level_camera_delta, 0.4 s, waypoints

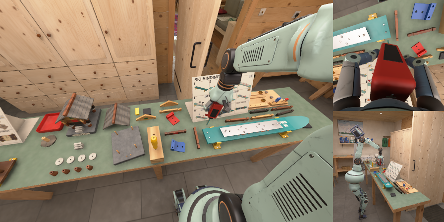R 229 442 354, 2 100 0, -81 1 58, 29, tips 0 -28 145, 8 23 142, -15 6 143. Base. Head -9 52. Camera 678, 0 78 62, 100 0 0

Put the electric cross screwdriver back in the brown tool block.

R335500486500473501499t499541471i472458462m541487461 B500500500
